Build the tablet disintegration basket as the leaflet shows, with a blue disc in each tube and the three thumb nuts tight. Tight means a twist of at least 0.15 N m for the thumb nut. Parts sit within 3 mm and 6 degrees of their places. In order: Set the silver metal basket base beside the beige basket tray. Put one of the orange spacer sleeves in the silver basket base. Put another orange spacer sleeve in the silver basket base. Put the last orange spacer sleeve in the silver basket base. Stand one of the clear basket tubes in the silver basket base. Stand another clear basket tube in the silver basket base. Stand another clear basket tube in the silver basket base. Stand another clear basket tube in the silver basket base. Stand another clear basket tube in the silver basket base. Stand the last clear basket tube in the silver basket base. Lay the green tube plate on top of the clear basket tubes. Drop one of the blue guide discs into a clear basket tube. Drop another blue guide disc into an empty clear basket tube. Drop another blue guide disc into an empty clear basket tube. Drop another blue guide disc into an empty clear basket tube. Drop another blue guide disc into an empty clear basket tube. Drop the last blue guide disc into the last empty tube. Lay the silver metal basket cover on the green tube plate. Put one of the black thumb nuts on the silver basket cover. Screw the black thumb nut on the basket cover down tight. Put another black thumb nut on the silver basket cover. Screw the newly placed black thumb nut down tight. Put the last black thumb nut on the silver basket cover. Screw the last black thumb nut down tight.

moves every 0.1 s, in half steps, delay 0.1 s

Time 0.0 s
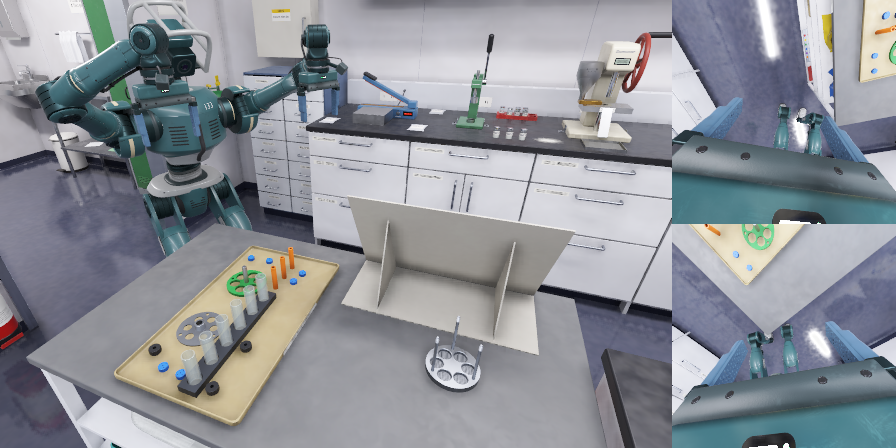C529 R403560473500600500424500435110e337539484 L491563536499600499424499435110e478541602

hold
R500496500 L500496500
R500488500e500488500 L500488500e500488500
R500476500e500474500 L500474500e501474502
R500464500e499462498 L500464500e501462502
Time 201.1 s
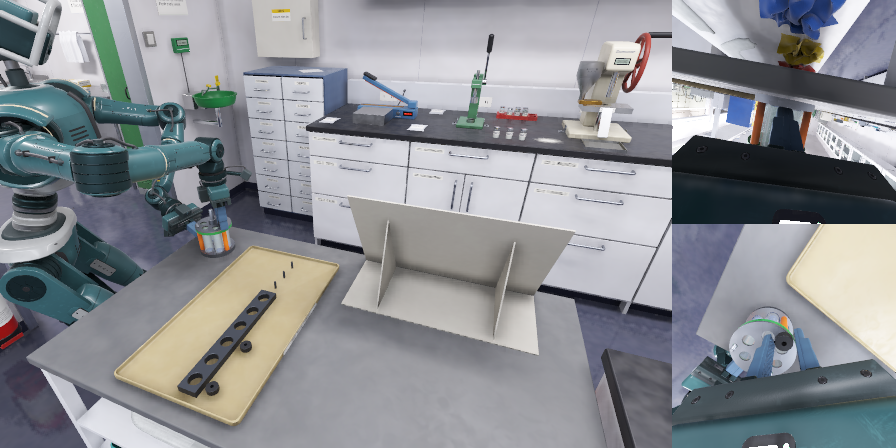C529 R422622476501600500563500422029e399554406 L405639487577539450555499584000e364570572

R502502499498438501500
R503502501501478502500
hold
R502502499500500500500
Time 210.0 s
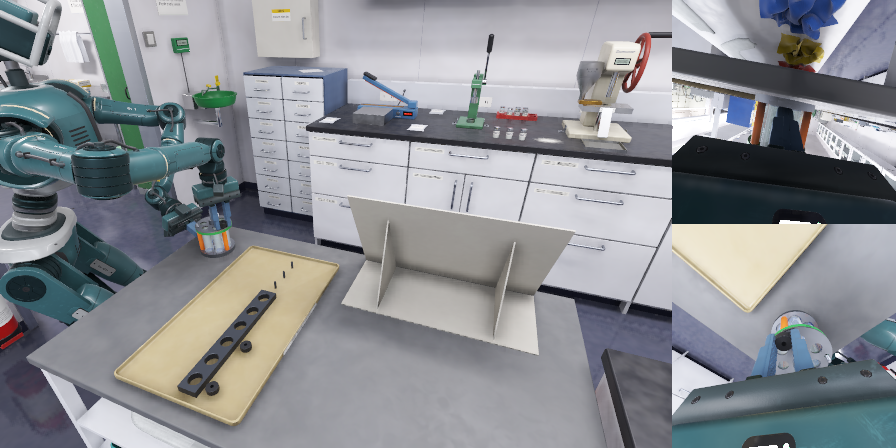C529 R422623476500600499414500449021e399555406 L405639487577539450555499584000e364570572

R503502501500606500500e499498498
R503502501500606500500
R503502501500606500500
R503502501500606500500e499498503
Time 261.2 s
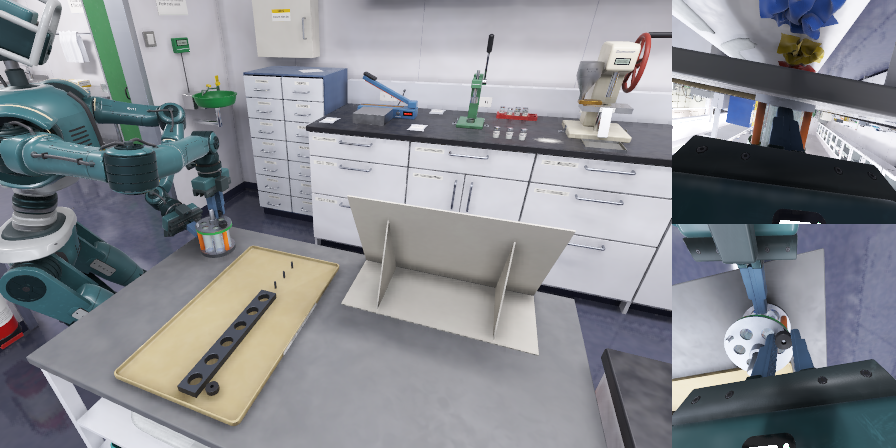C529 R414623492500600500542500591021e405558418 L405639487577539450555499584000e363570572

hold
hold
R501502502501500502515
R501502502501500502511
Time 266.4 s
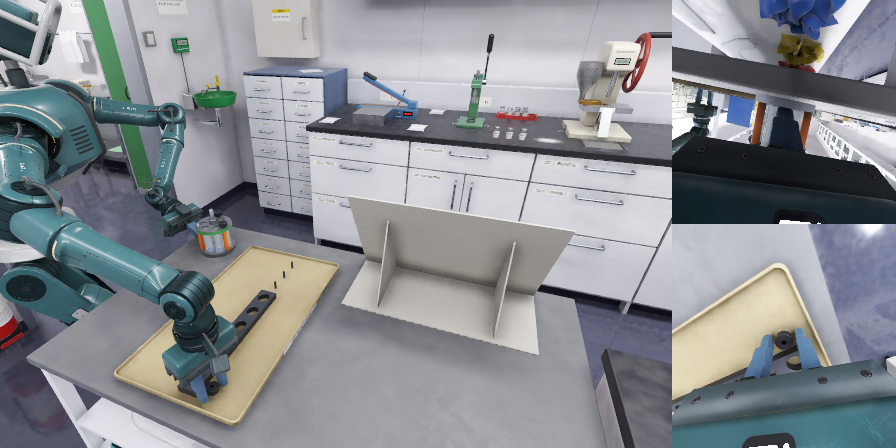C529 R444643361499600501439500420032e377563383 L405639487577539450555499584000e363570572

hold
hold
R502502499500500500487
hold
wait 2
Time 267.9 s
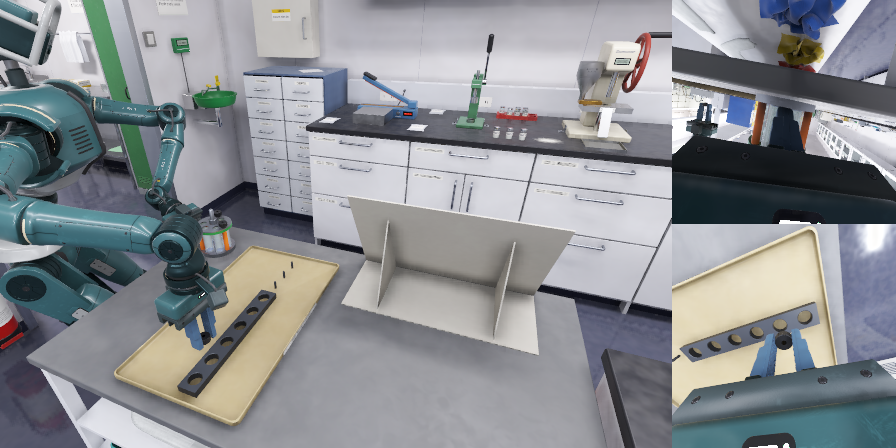C529 R439624376500600500457500410022e365557375 L405639487577539450555499584000e363570572

R469478606503452501500
R466482605501448502500
R467484607501446502500
R467486607501446502500
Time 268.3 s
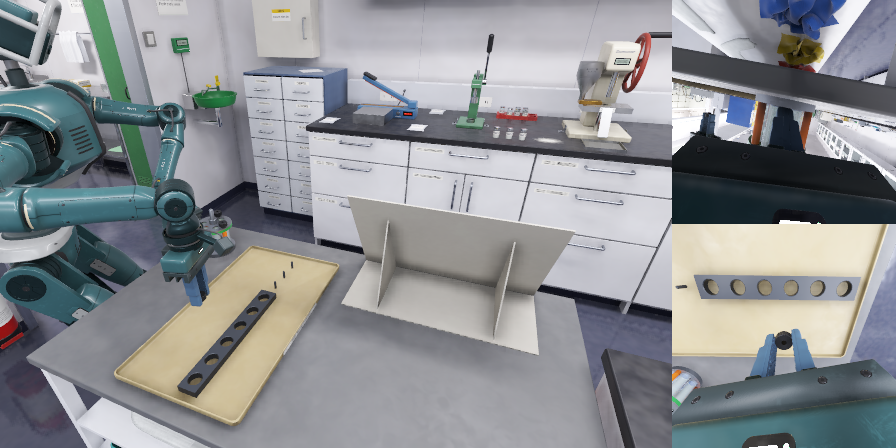C529 R430618401500600500496500400022e361556373 L405639487577539450555499584000e363570572

R467488607501444502500
R465490608501444502500
R465490608501444502500
R467490607501446502500
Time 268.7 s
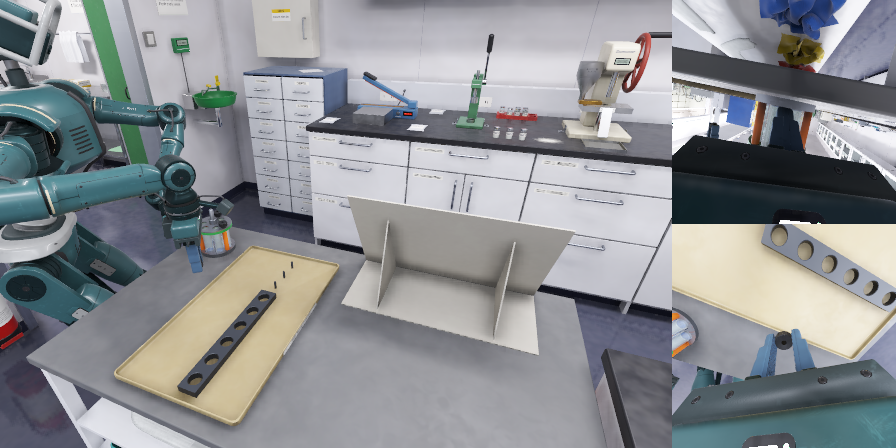C529 R424615421500600499531499405022e364556375 L405639487577539450555499584000e363570572

R467492607501446502500e549498526 Le501504497
R467494607501448502500e556494534
R469492606503450501500
R467496607503454501500
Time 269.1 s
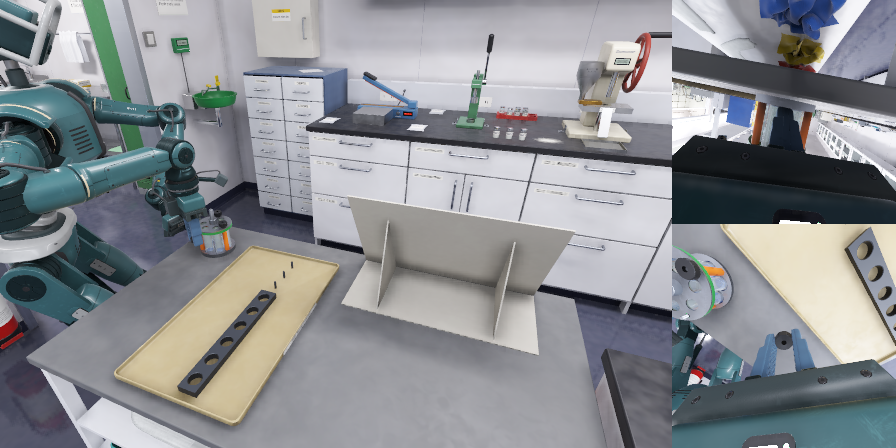C529 R416612443500600499566499425022e375556381 L405639487577539450555499584000e363570572

R467498607501458502500
R468502604501462502500
R468506600500466500500e567498574
R475516578502474499500e551500564
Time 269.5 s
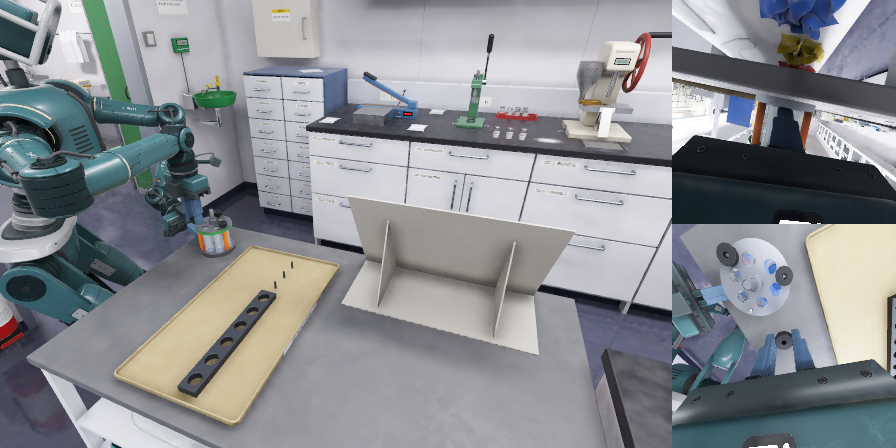C529 R407612469500600500588500452022e393556397 L405639487577539450555499584000e363570572

R487528545502484499500e527502536
R497528515e508506512
R502514504501498502500e502508504
Re501504502
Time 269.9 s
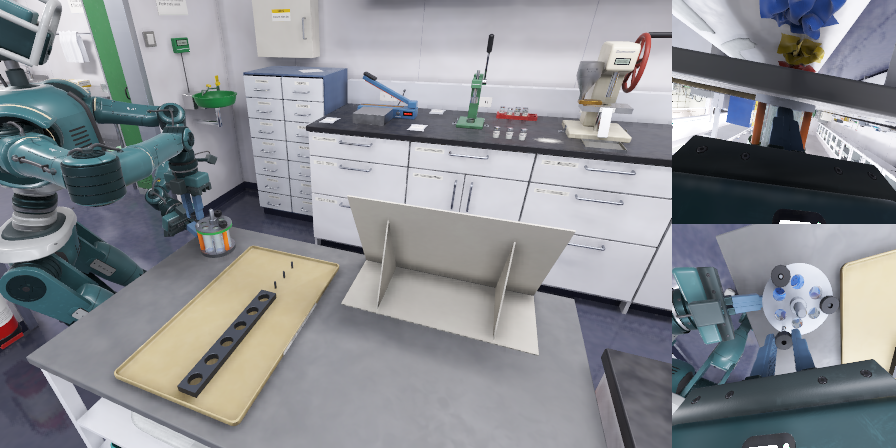C529 R404616477501600500592500461022e396556402 L405639487577539450555499584000e363570572

hold
hold
R504510498
R504518500
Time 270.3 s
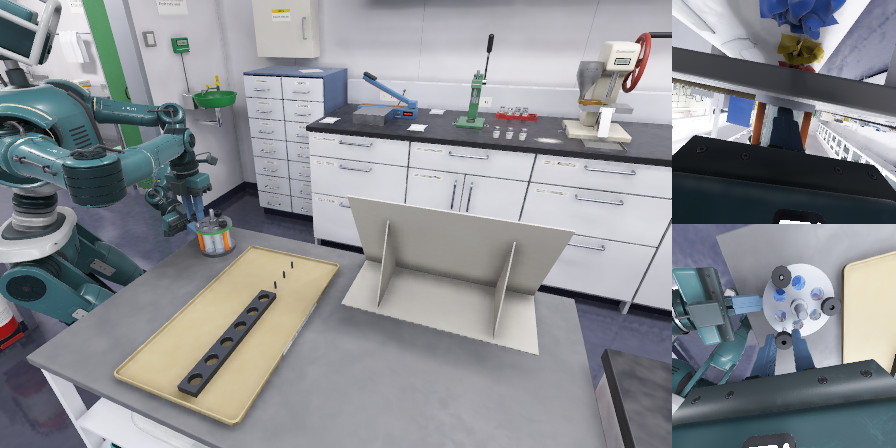C529 R404617477500600500592500462022e396557402 L405639487577539450555499584000e363570572

R503520501
R501516502
R502510499
hold
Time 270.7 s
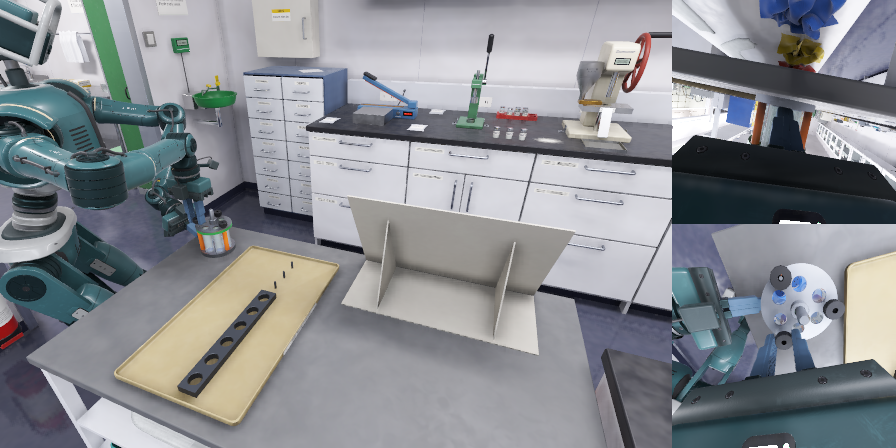C529 R404620477500600500592500462022e397558403 L405639487577539450555499584000e363570572

hold
R503502501
hold
R503502501499502498490
R504506500499514498500
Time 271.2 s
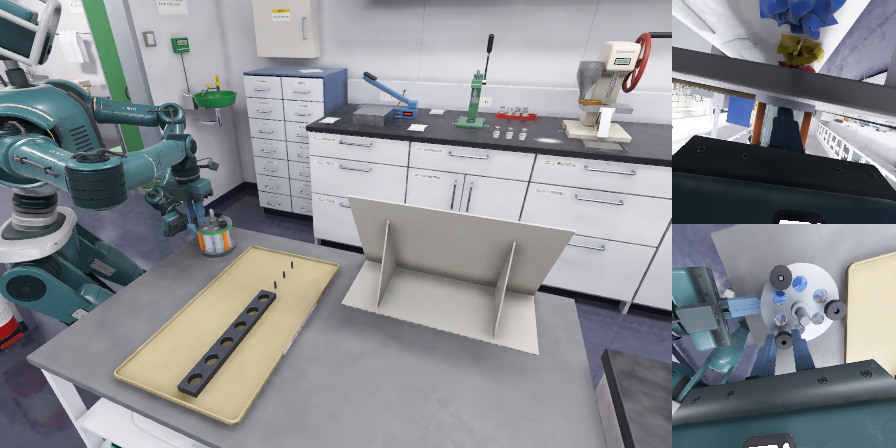C529 R404620477500600500592500462022e397559403 L405639487577539450555499584000e363570572

R504510498500530500500
R504510498500560500500
R504506500500588500500
R504504500500604500500
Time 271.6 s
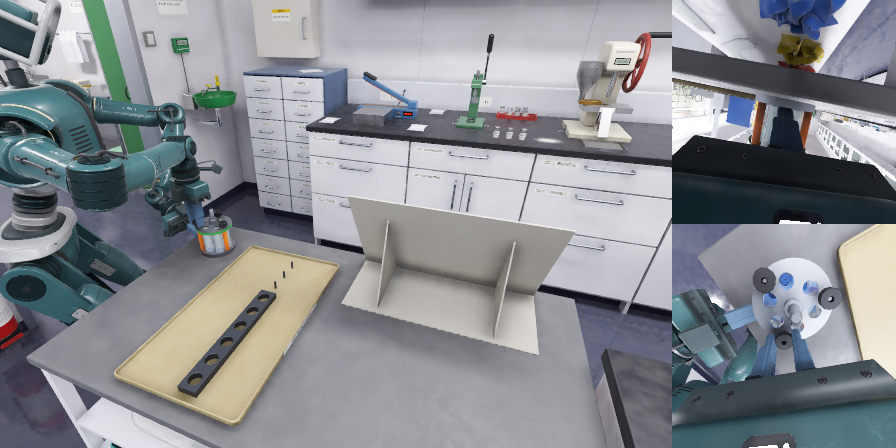C529 R404621477500600500576500434022e397559403 L405639487577539450555499584000e363570572

R504504500500606500500e501498502
R504504500500606500500
R504504500500608500500
R504504500500608500500
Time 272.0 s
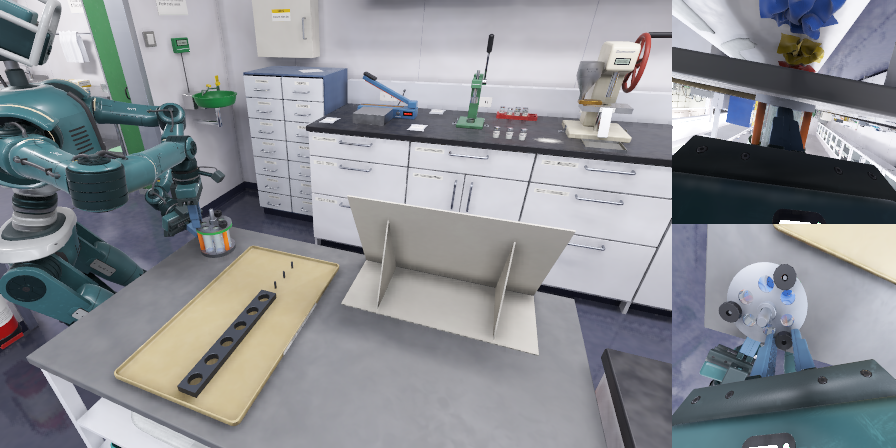C529 R404621477500600500508500400022e397560403 L405639487577539450555499584000e363570572

R504504500500606500500
R504504500500606500500
R504504500500606500500e500500500
R504504500500608500500
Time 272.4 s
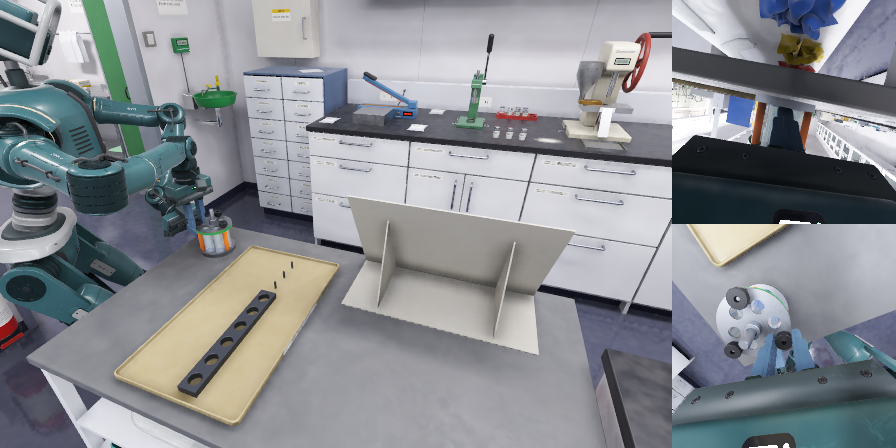C529 R404621477500600500429500430022e396561403 L405639487577539450555499584000e363570572

R504504500500608500500
R504504500500606500500
R504504500500606500500
R504504500500606500500e500500500
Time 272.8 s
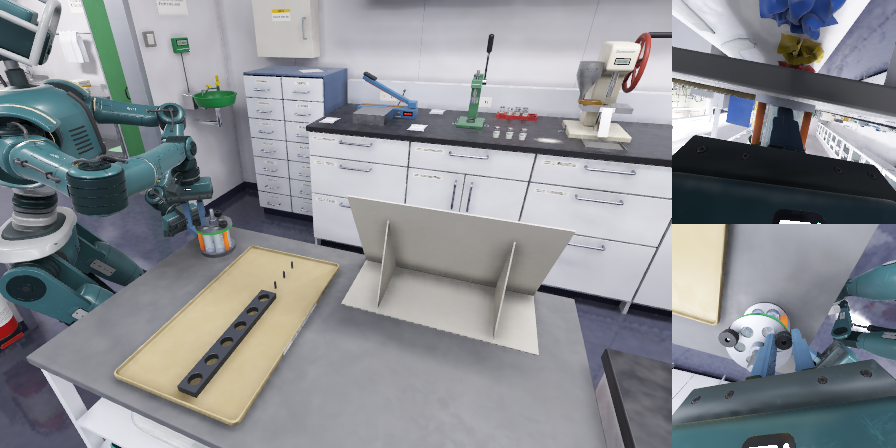C529 R404621477500600500400500500022e396562402 L405639487577539450555499584000e363570572

R504504500500606500500
R504504500500608500500
R504504500500608500500
R504504500500606500500
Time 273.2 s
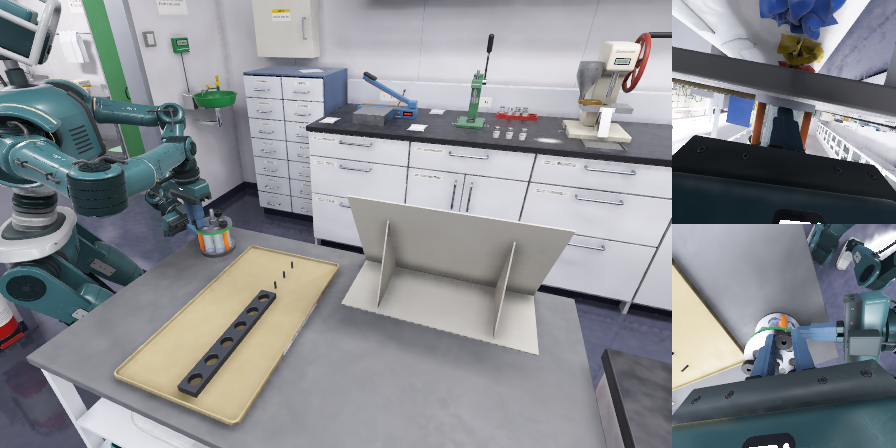C529 R404621477500600500429500571022e396562402 L405639487577539450555499584000e363570572

R504504500500606500500e501498502
R504504500500608500500
R504504500500608500500
R504504500500606500500
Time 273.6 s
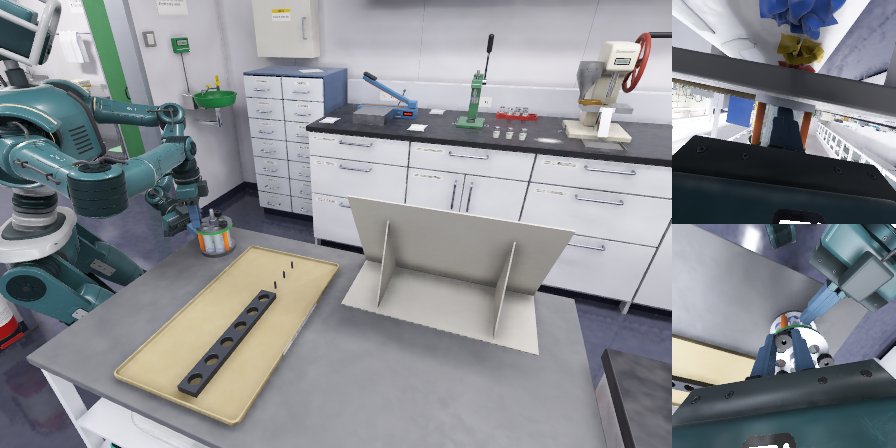C529 R404621477500600500499500600022e396563402 L405639487577539450555499584000e363570572

R504504500500606500500
R504504500500606500500
R504504500500606500500e501500502
R504504500500608500500
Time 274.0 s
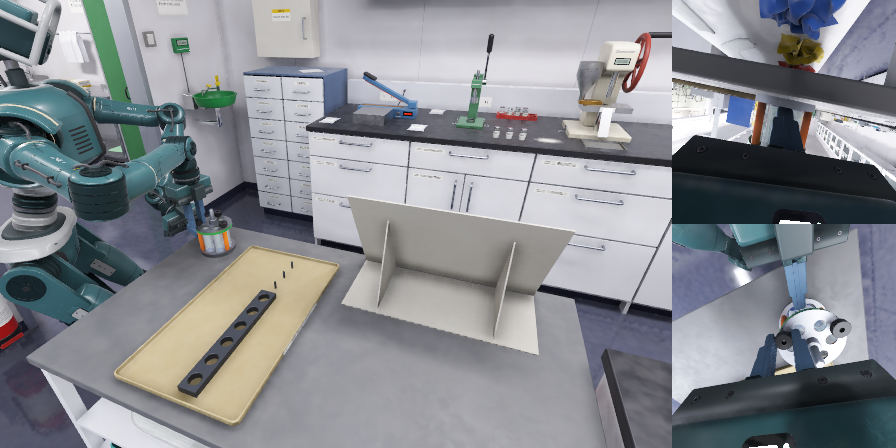C529 R404622477500600500569500572022e396564403 L405639487577539450555499584000e363570572

R504504500500602500500
R504504500500568500500
R504504500500528500500
hold
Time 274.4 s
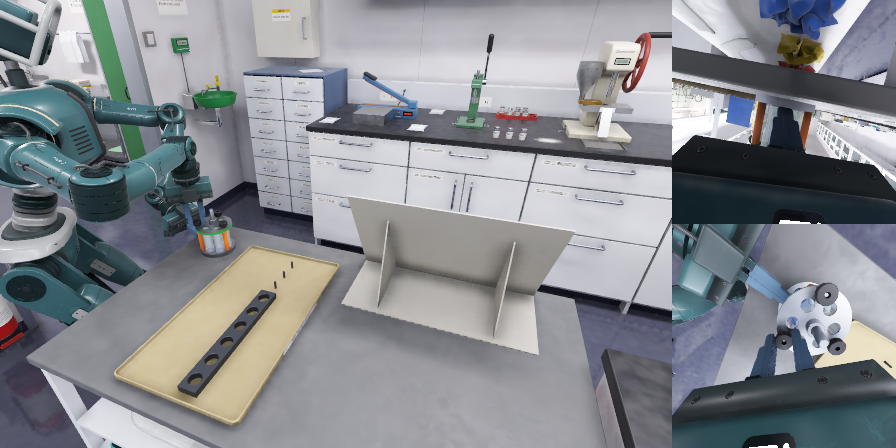C529 R404622477500600500595500531022e396564403 L405639487577539450555499584000e363570572

hold
R503502501
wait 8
R503502501500484500515
R504504500500464500507
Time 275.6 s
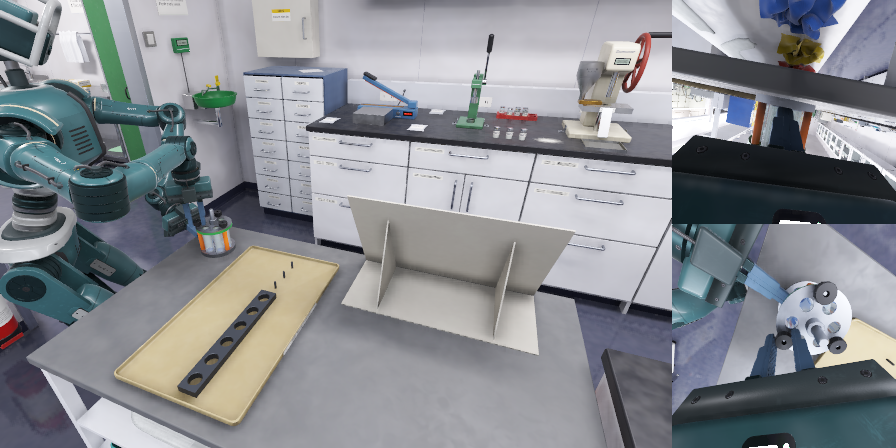C529 R404622477500600500595500531022e396564403 L405639487577539450555499584000e363570572

R504504500500436500500
R502504499500410500500
R502502499500398500500
R502502499500396500500
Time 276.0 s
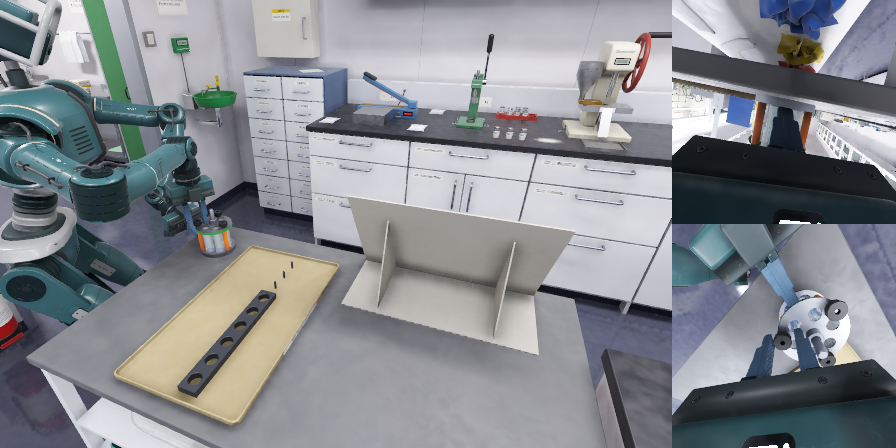C529 R404622478501600500566500575029e396565403 L405639487577539450555499584000e363570572

R502502499498394501500e502490499
R502502499498394501500
R503500501501394502500
R502502499501396502500
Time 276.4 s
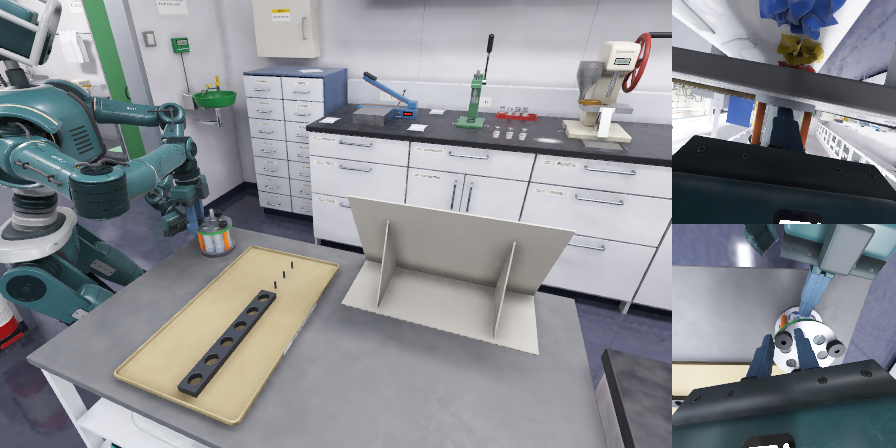C529 R404622477500600499495501600029e396563403 L405639487577539450555499584000e363570572

R502502499500396500500
R502502499500394500500
R502500499500394500500e501494502
R502500499500396500500
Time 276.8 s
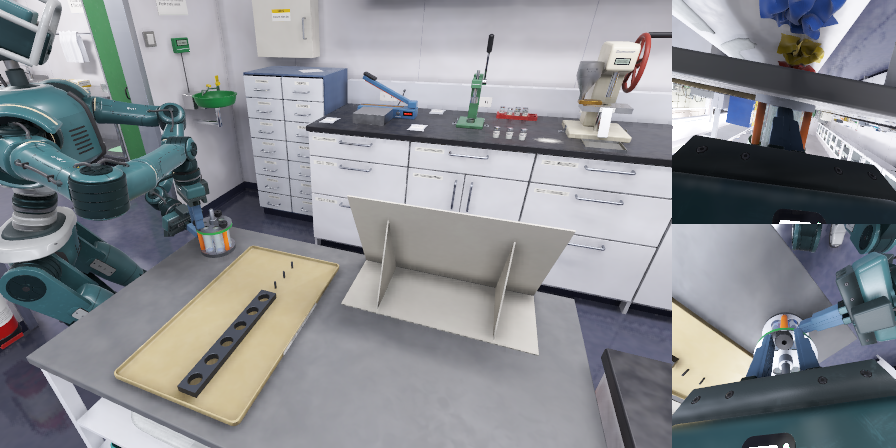C529 R404622477500600500426500567029e396563403 L405639487577539450555499584000e363570572

R501502502501396502500
R503502501501394502500
R503502501500394500500e502494504
R502502499500394500500
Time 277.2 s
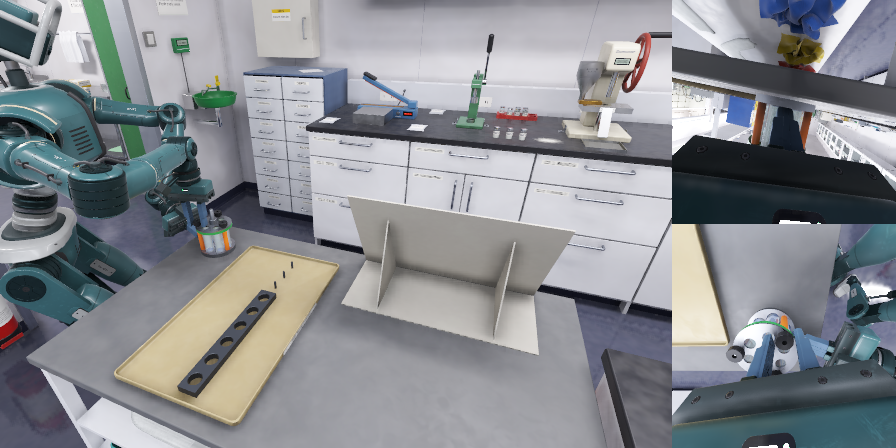C529 R404622477500600500400500506029e396563403 L405639487577539450555499584000e363570572

R502502499500394500500
R502502499500396500500
R502500499500396500500e501492502
R502500499501396502500
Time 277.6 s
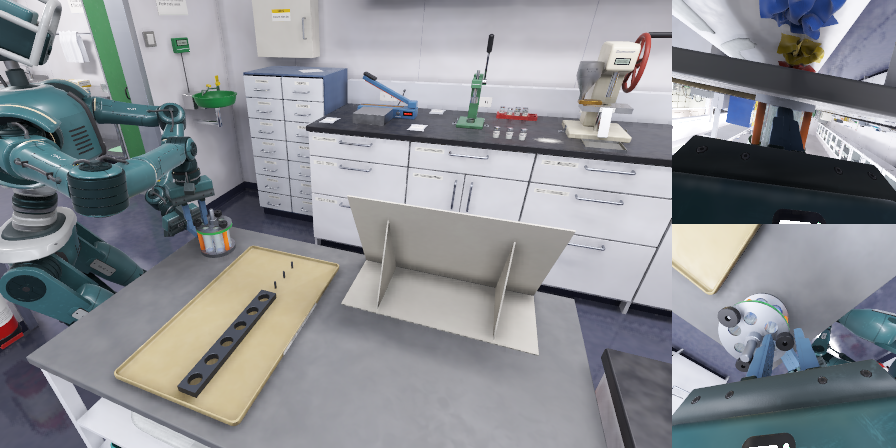C529 R405622477501600500425500434029e396562403 L405639487577539450555499584000e363570572

R503502501501394502500
R503502501500394500500
R501502502500394500500
R502502499500394500500e501492502
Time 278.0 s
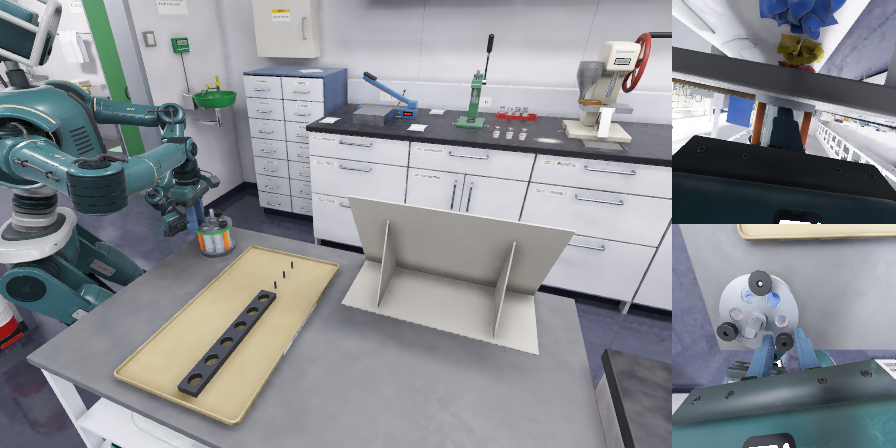C529 R405622477500600500492500400029e396561402 L405639487577539450555499584000e363570572

R502502499500396500500
R502500499500396500500
R502502499500394500500
R503502501500402500500
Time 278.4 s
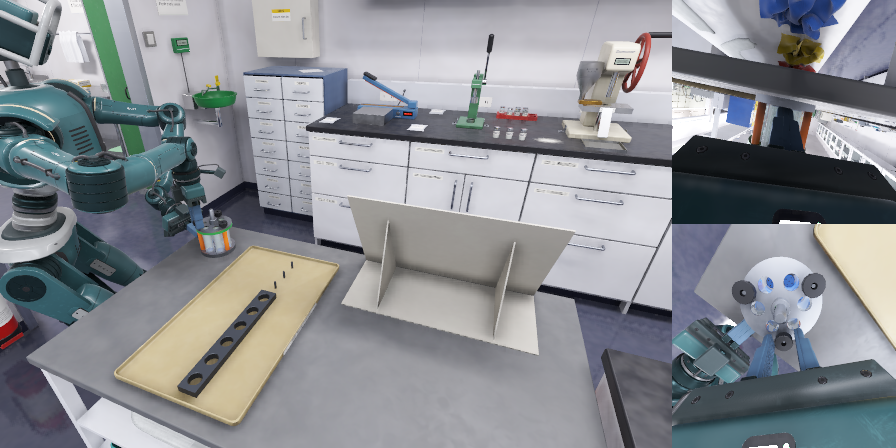C529 R404622477500600500572500430029e396560402 L405639487577539450555499584000e363570572

R503502501500438500500
hold
hold
hold
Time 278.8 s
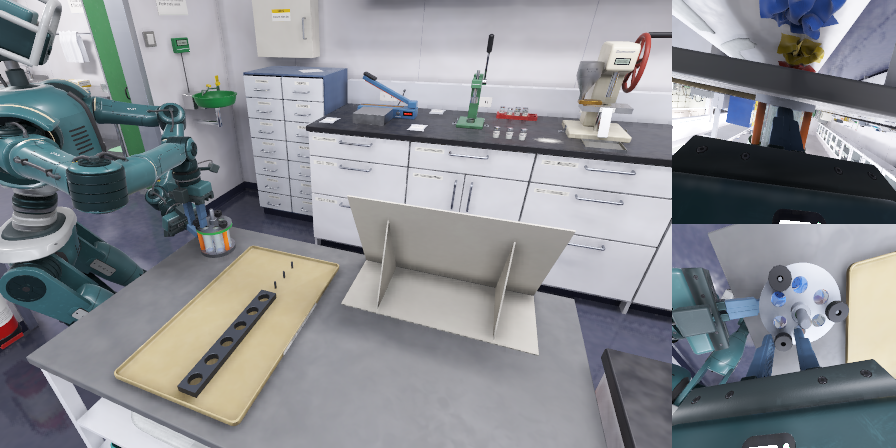C529 R405622478500600500592500461029e397560403 L405639487577539450555499584000e363570572

R502502499500516500486
R502500499500534500500
R502500499498564501500e502498504
R504500500498590501500
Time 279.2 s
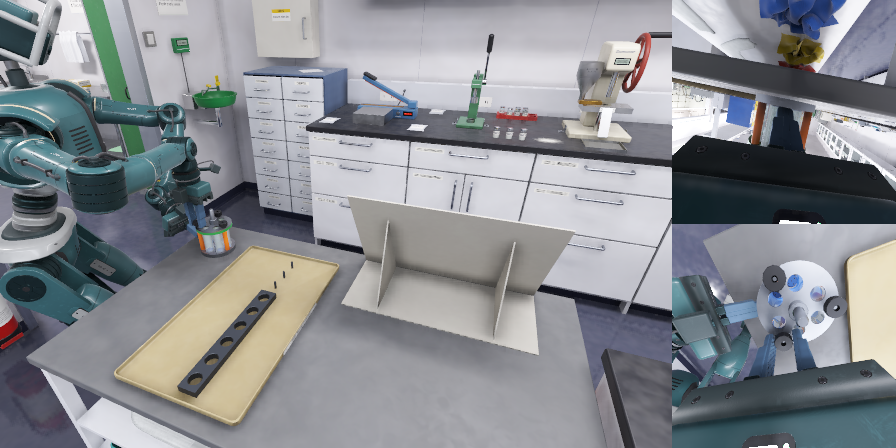C529 R404622477500600500587500451023e396560403 L405639487577539450555499584000e363570572

R504500500500604500500
R504500500500606500500e500502500
R504500500500606500490
R503500501499606498500
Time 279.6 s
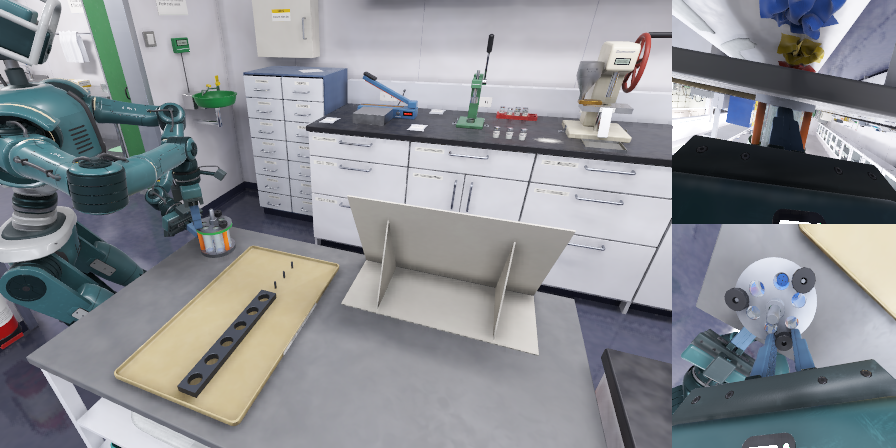C529 R404622477500600500524500403022e397561403 L405639487577539450555499584000e363570572

R503500501499606498500
R503500501500604500500e501496502
R503500501500604500500
R503500501500606500500
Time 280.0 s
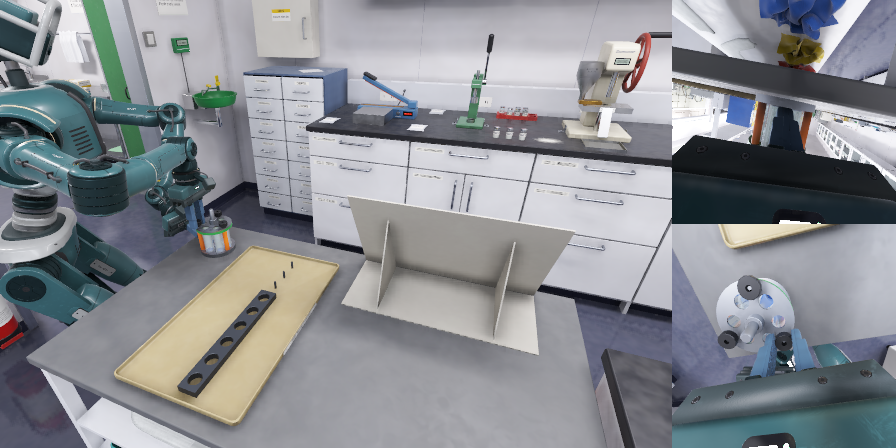C529 R404622477500600500458500409022e397561403 L405639487577539450555499584000e363570572

R503500501500606500500
R503500501500606500500
R503500501500606500500
R504502500500604500500e500498500
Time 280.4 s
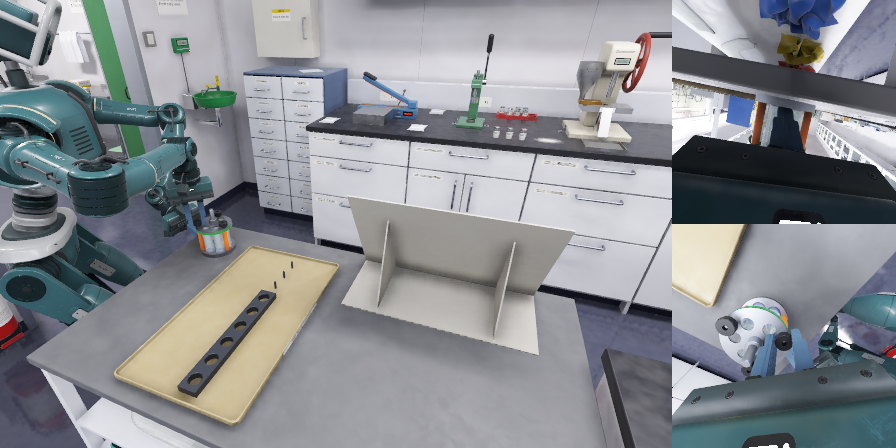C529 R404622477500600500403500475022e396562402 L405639487577539450555499584000e363570572

R504500500500604500500
R504500500500606500500
R504500500500606500500
R504500500500606500500
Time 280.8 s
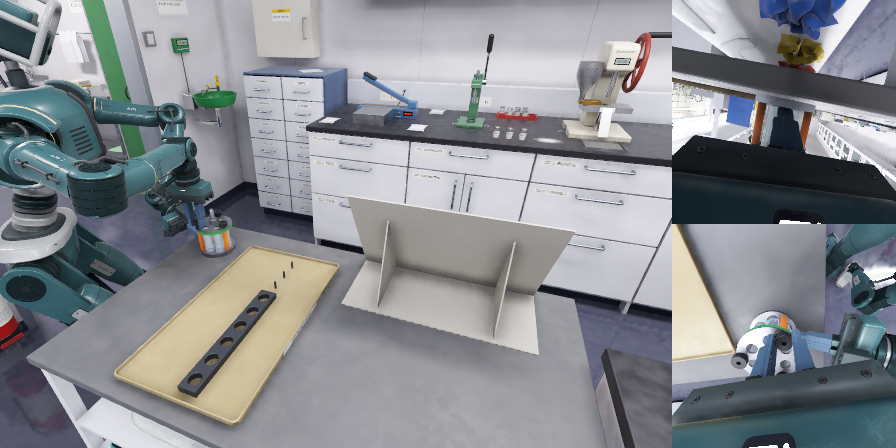C529 R404622477500600500413500549022e396563402 L405639487577539450555499584000e363570572

R504500500500606500500
R504500500500606500500e501496502
R504500500498606501500
R504500500500606500500
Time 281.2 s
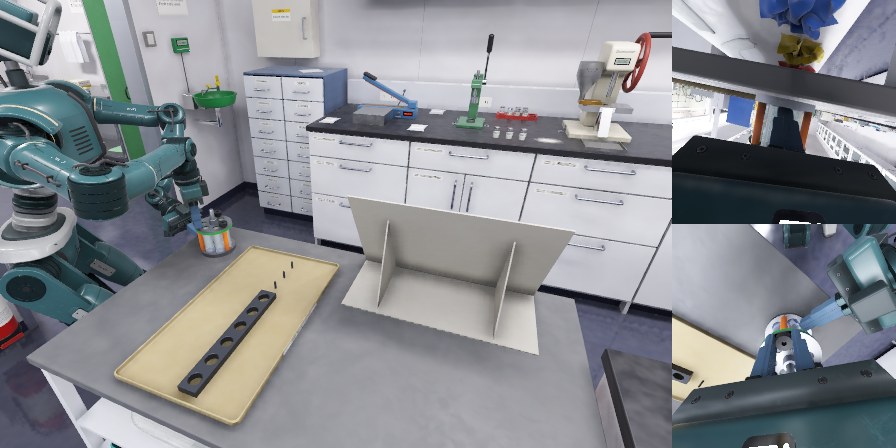C529 R404622477500600500464500593022e396563402 L405639487577539450555499584000e363570572

R504500500500606500500
R504500500500604500500
R504500500500604500500
R504500500500606500500
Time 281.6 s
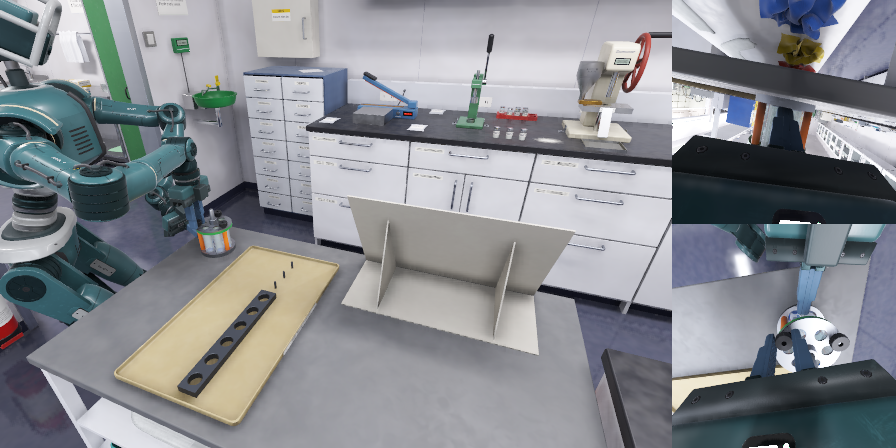C529 R404622477500600500540500592022e396564402 L405639487577539450555499584000e363570572

R504500500500606500500e501496502
R504500500500598500500
R504500500500562500500
R504500500498524501500
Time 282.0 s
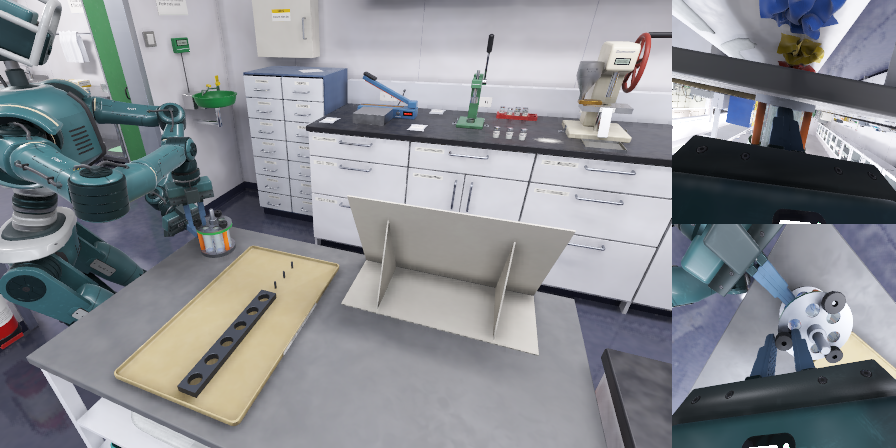C529 R404622477500600500594500534022e396565402 L405639487577539450555499584000e363570572

hold
hold
R504500500500484500514
R504500500500464500507
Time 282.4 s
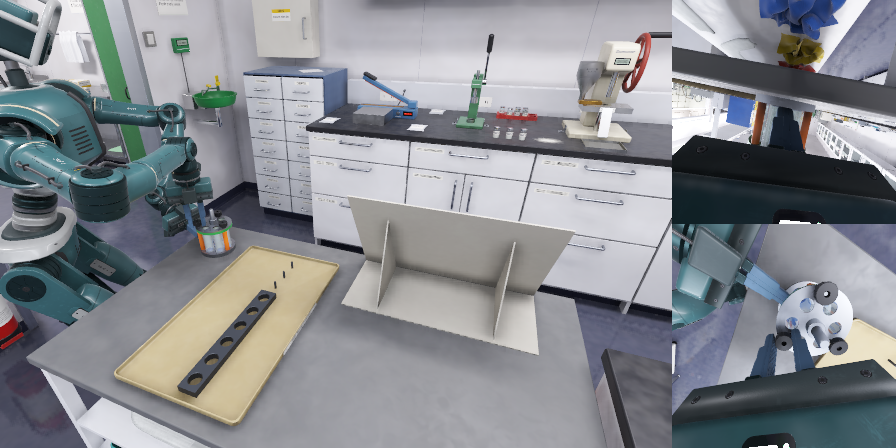C529 R404622477500600500595500530022e396565403 L405639487577539450555499584000e363570572

R502502499500434500500
R502502499500408500500
R502502499498396501500
R502502499498396501500
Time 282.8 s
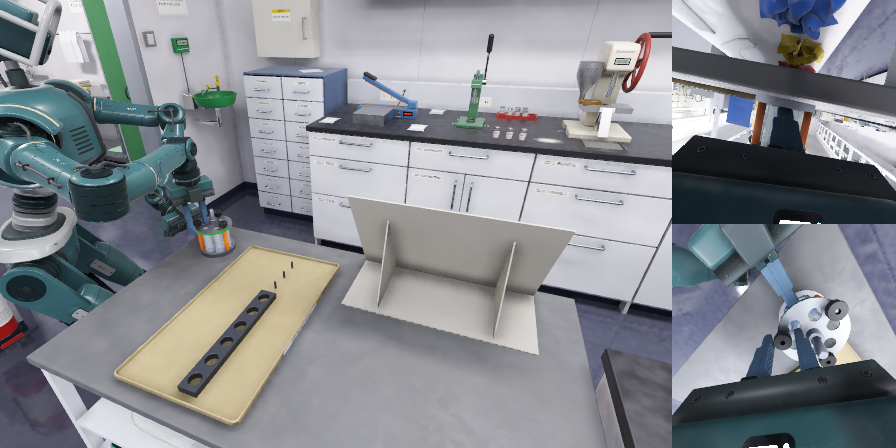C529 R405622477501600500573499568029e396565402 L405639487577539450555499584000e363570572

R500502500501394502500e501492502
R502502499501394502500
R502502499500396500500
R502502499500396500500
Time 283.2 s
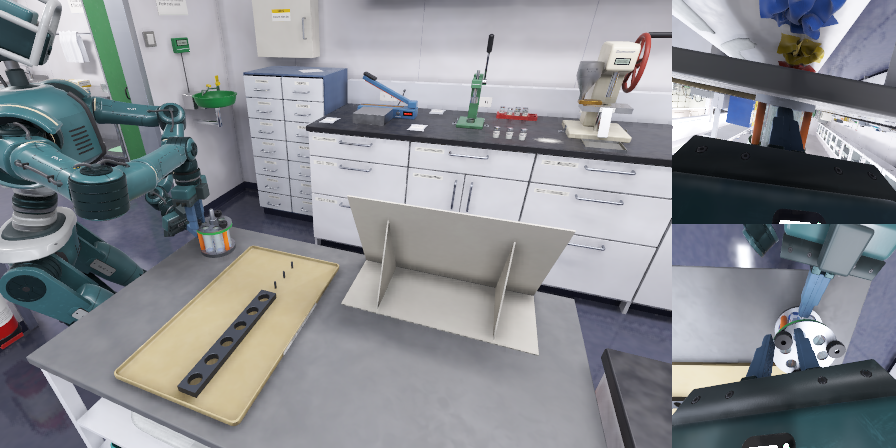C529 R405622477500600500495500600029e396563403 L405639487577539450555499584000e363570572

R502502499500394500500
R503500501500394500500
R503500501500394500500e502492504
R503502501501394502500
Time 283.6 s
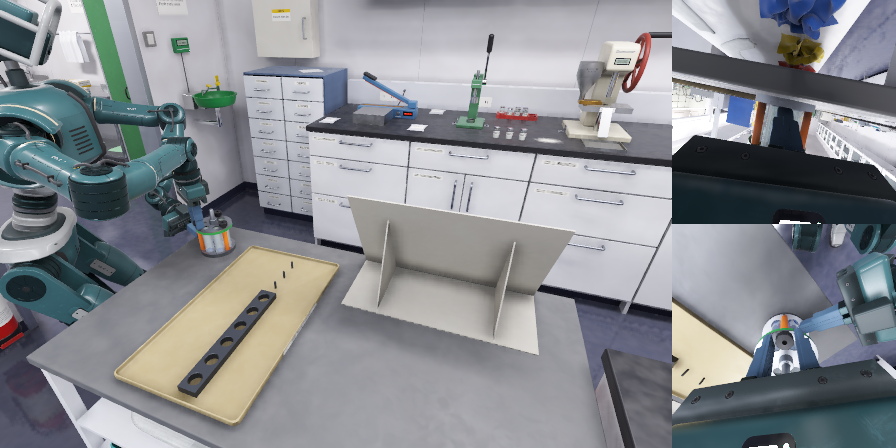C529 R405622477500600500426501567029e396563403 L405639487577539450555499584000e363570572

R502502499501394502500
R500502500500396500500
R500500500500396500500
R502502499500394500500e501494502
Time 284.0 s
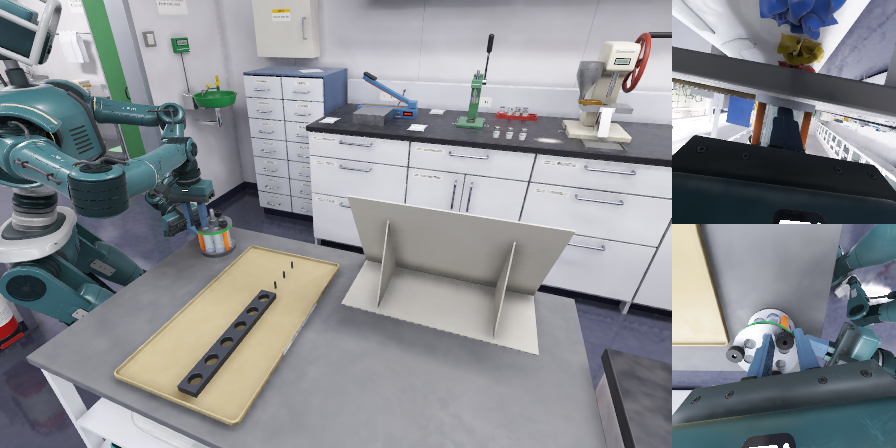C529 R404622477500600500400500496029e396563403 L405639487577539450555499584000e363570572

R502502499500394500500
R502502499500394500500
R503500501501396502500
R503502501499396503500e503490501
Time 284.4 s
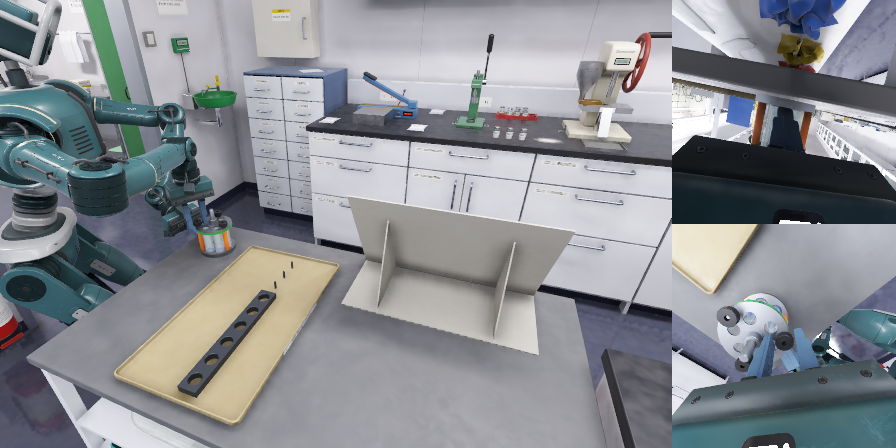C529 R404622477501600500425500434029e396562403 L405639487577539450555499584000e363570572

R502502499500394500500
R502500499500394500500
R502502499500396500500
R503502501500394500500
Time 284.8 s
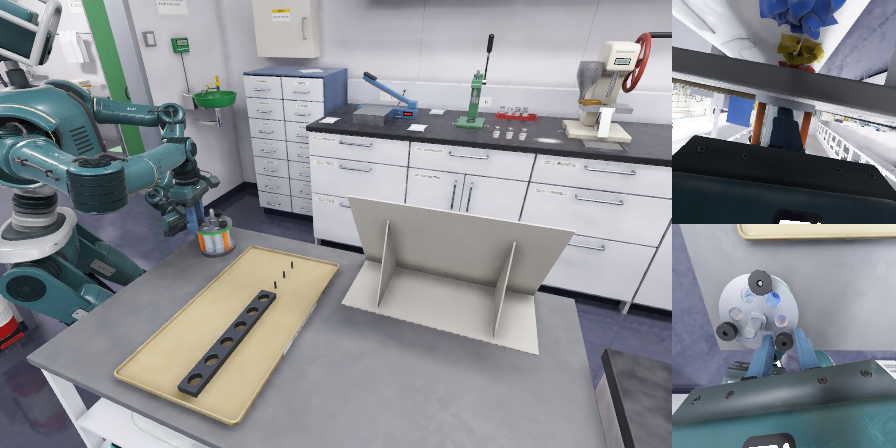C529 R404622477500600500503500400029e396561403 L405639487577539450555499584000e363570572

R503502501500394500500
R503502501500394500500
R502502499500396500500e501492502
R502500499500402500500
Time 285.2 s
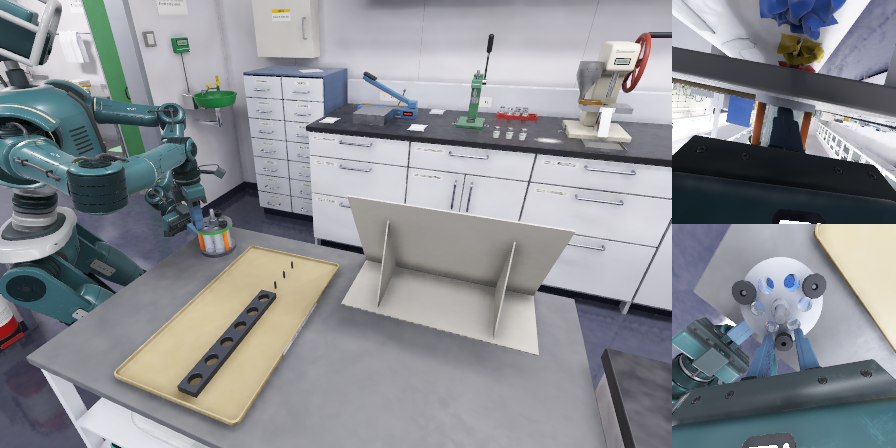C529 R405622477500600500572500431029e397560403 L405639487577539450555499584000e363570572

R502500499498438501500
R502502499498476501500
hold
hold
